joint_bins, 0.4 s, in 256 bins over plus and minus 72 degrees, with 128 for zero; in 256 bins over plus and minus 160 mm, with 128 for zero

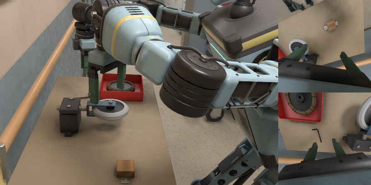R joints 123 29 -91 75 -86 93 -151, 603 -186 149, 2 0 -100, -30 95 -1, 50. L joints 129 36 -84 98 102 -101 30, 501 168 220, 0 0 -100, 55 83 1, 110. Torso joints 407. Base. Camera 473 927 580, -7 -90 -43, -100 5 6

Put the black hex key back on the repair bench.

131 130 130 135 130 131 133 115 128 128 128 128 128 128 128 255 128 128 128 128
